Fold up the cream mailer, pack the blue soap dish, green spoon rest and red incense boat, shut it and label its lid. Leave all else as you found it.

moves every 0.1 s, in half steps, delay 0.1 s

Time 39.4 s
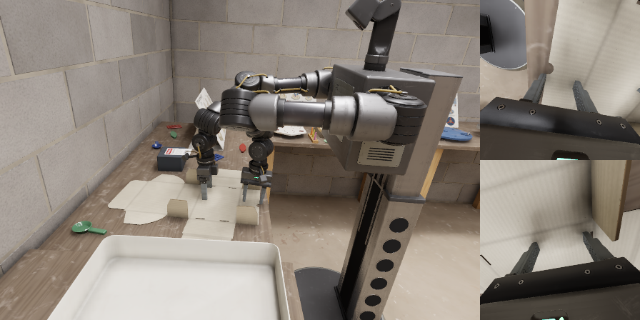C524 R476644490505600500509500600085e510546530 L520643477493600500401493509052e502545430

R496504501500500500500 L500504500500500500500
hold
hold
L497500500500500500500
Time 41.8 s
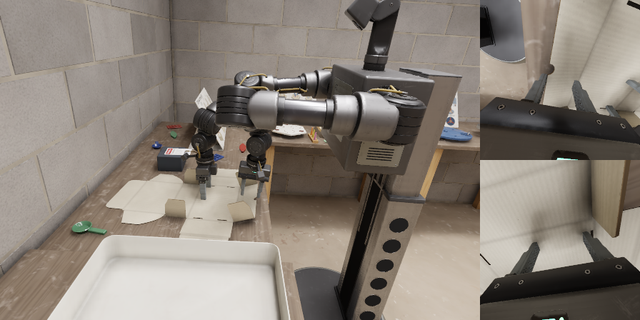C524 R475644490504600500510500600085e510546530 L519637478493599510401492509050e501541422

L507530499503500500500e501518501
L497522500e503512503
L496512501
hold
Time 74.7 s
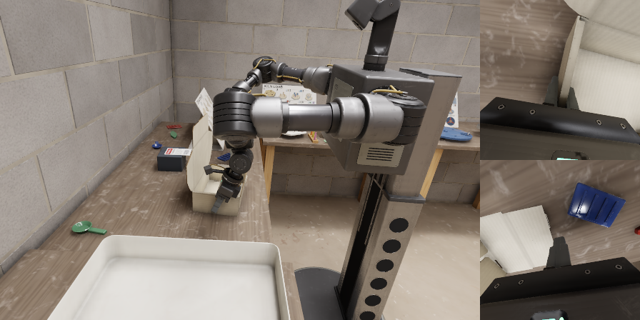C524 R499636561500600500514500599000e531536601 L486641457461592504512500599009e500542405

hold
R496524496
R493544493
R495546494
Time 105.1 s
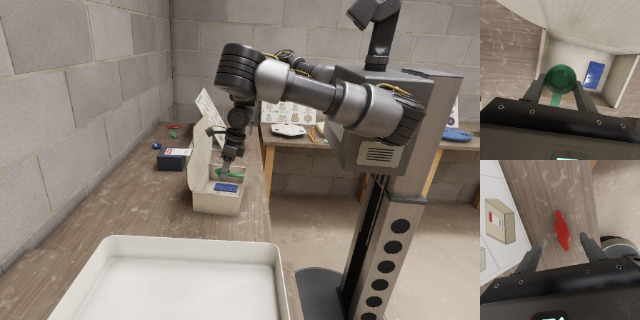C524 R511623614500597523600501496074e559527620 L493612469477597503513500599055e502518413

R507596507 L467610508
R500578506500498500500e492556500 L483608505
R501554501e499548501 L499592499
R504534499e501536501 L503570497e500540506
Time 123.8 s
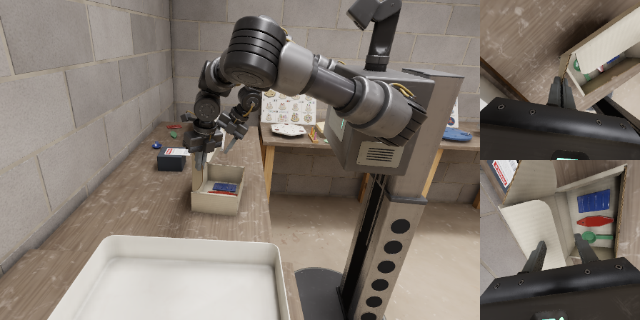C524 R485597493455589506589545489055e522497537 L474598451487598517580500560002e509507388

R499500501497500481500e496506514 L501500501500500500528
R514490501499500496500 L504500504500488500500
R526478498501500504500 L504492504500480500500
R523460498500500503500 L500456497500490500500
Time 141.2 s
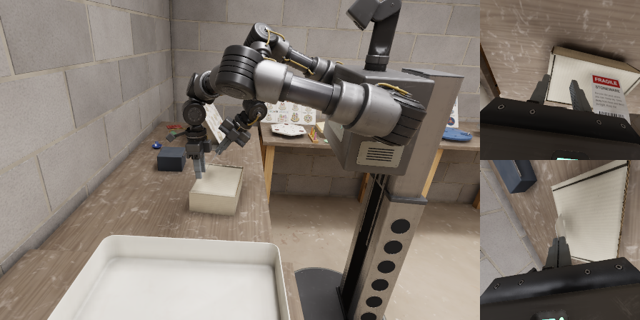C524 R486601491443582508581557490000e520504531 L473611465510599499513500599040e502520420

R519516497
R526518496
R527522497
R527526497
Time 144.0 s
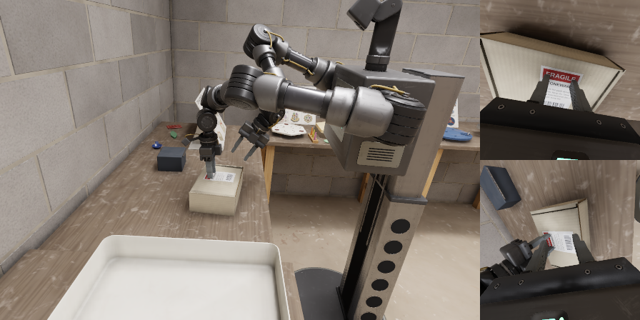C524 R506605503451587506586550489053e520504537 L480624491510600499513500599040e507532445

R503452587497500481500 L503498500500500500500
R504452585498500480500 L510486499500500503500
R504450588500502482500 L533486495501500510500
R506454578498500483500 L554494491503500519500
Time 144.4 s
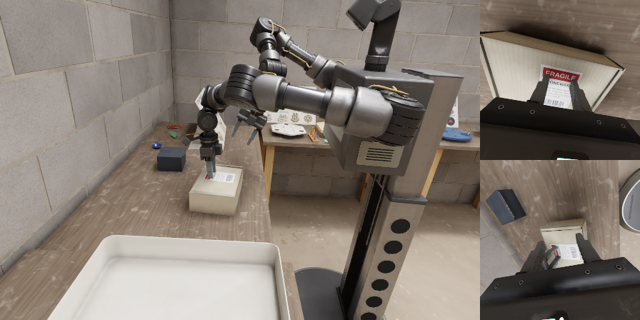C524 R506595521462592505592538489060e528496566 L481623491509600499513500599040e506531443

R506470548 L544506492503500516500
R500488518 L519514497
R499500501 L501518499
L499516499
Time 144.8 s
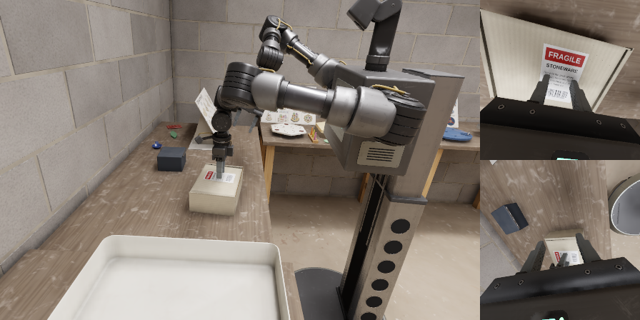C524 R508589532469595503594531489060e536493582 L489624490499600500513500599040e504530436

L499508499
L499506499
L501494499
L510482496
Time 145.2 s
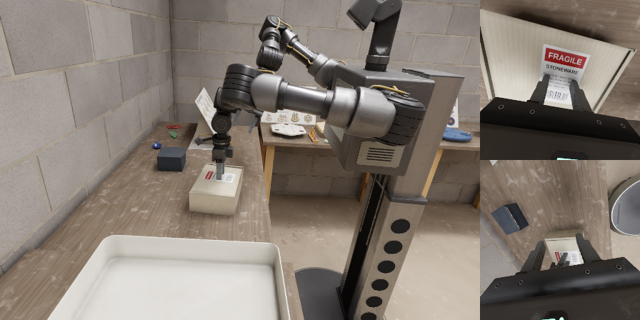C524 R508589531469595504594531488060e536493581 L489625490499600500512500599040e504531436

L537482493
L563492492e498486486
L551508494e498500491
L521518497
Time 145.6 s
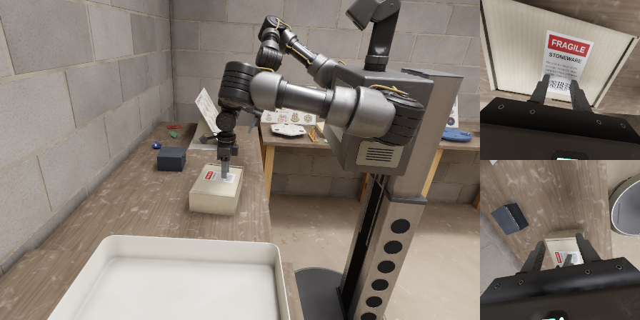C524 R507589531469595504594531488060e536493581 L495622489500600500513500599040e504528434

L503522500
L499518501
L500510500
hold
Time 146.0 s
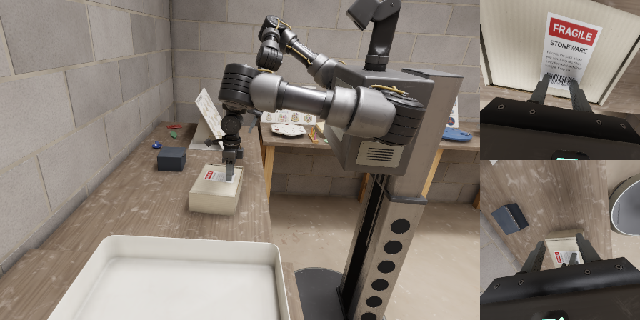C524 R507589531469595504594531488060e536493581 L498625489500600500512500599040e503530434

hold
hold
hold
R497500500
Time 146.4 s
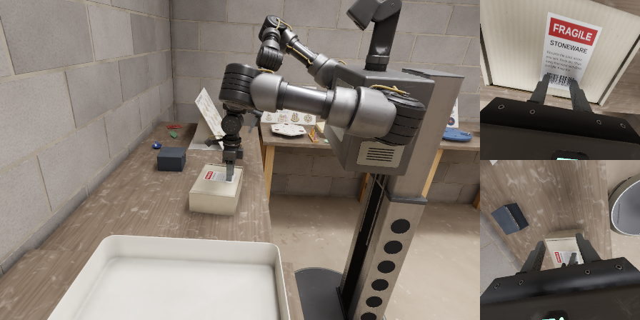C524 R508589531469595504594531488060e536493581 L498625489499600500512500599040e503530434

R496500501
hold
hold
hold
L496468493500500500520
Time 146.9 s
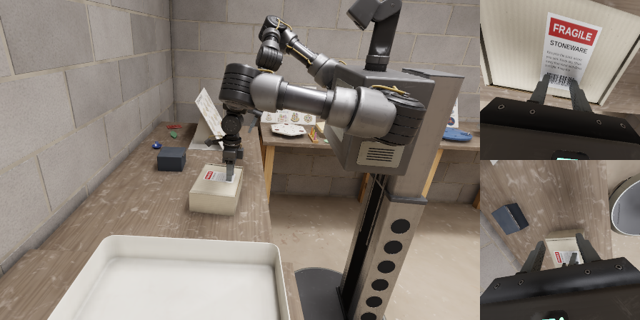C524 R507589531469595504594531488060e536493581 L498625489499600500512500599040e503530434

L490428480
L478412452
L474428426
L466442412
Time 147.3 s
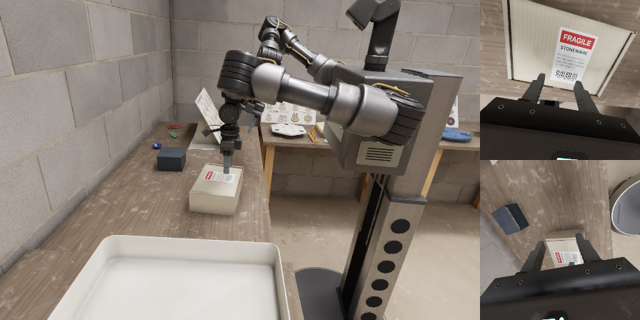C524 R507589532469595504594531488060e536493581 L495612483499600500512500599060e503522428

L462446410e504454415
L464448409e514440423
L463446412499500499500e521436427
L469452421
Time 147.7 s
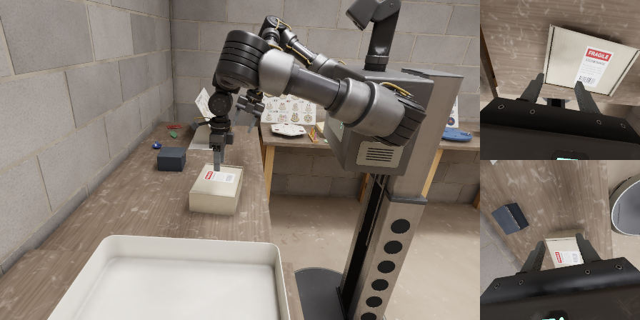C524 R507589531469595504594531488060e536493581 L488601464499600500513500599060e504512411

L475460434
L485478462
L494494487
hold
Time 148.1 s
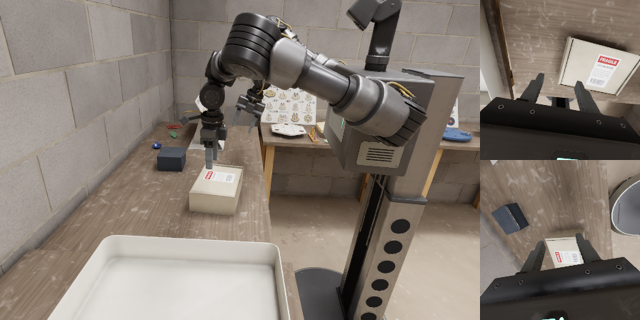C524 R507589531469595504594531488060e536493581 L484594453500600500513500599060e507505400

hold
R500500500
Re500494494
hold
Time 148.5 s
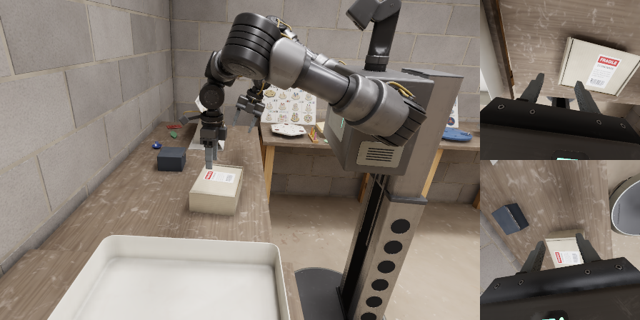C524 R507589532469595504594531488060e536493581 L483595453500600500512500599060e507505400

hold
hold
hold
hold
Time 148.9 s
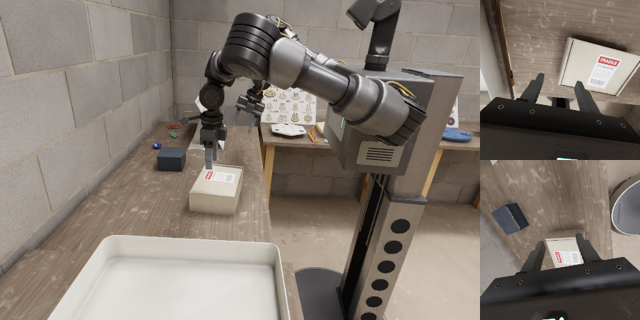C524 R507589532469595504594531488060e536493581 L483595453500600500512500599060e507505400

hold
hold
hold
hold
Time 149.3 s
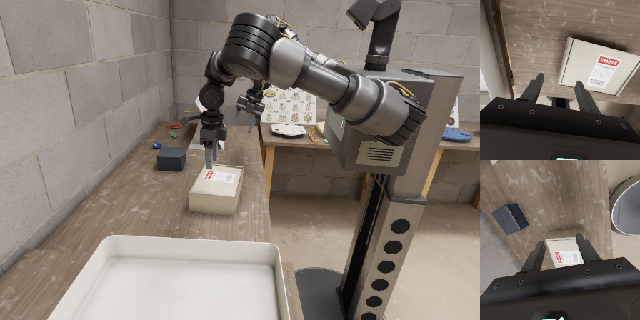C524 R507589531469595504594531488060e536493581 L483595453500600500512500599060e507505400

hold
hold
hold
hold
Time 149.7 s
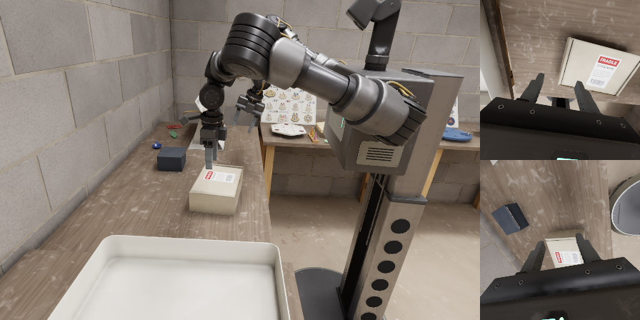C524 R507589532469595504594531488060e536493581 L483595453500600500512500599060e507505400

done
